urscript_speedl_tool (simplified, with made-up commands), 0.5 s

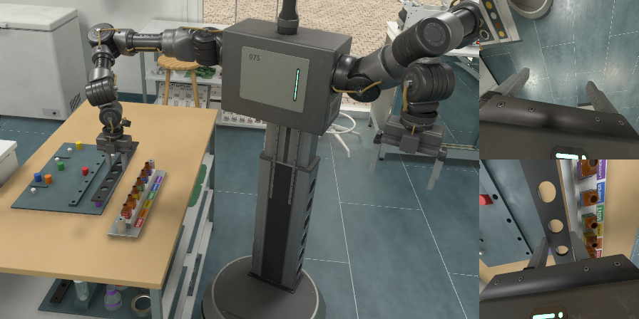R -395 863 1326, 0 100 0, 100 0 -9, 41. L 368 508 791, 0 100 0, 89 0 -46, 110. Base. Camera 990, 2 52 85, 100 -4 0

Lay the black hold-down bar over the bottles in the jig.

right: speedl(in_tool([-0.045, 0.126, 0.043, 0.00, 0.00, 0.01]), a=5)
right: rq_move(180)
left: speedl(in_tool([0.000, 0.000, 0.000, 0.00, 0.00, 0.00]), a=5)
left: rq_move(0)
set_base([0.000, 0.000, 0.000])
